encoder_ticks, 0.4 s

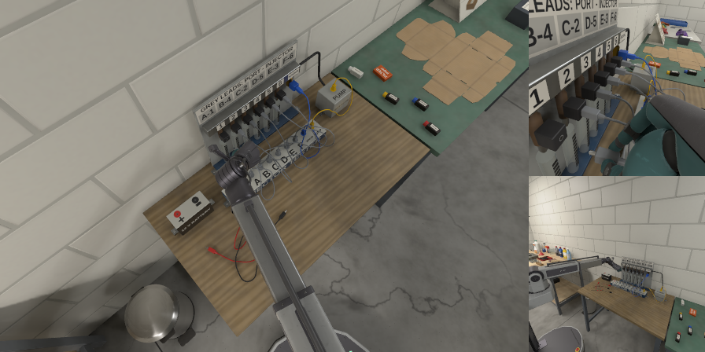R joints 4 87 234 -35 -53 98, 899 -134 1000, 52 12 -85, 21 -98 -1, 0, tips 17 38 120, 17 62 122, 7 32 70, -8 28 64, -17 31 57. Torso joints 696. Base. Camera 381 44 1949, 38 -20 -90, -50 -87 -2
2095,3041,234,1651,1446,3159,0,17,38,120,17,62,122,7,32,70,-8,28,64,-17,31,57,696,0,0,2048

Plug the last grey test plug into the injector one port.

2094,3041,233,1651,1444,3158,0,19,53,114,19,45,117,7,32,71,-8,29,63,-17,31,58,696,19,3,2048
